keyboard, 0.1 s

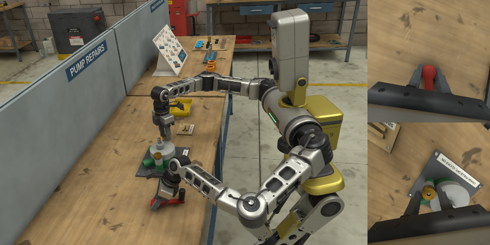R -145 779 1195, 0 100 0, 58 0 -81, 39. L -177 858 856, -53 85 0, 4 3 100, 31. Base. Camera 1725, -4 51 86, 100 8 0

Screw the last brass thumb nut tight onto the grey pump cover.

R> x39 L> x10
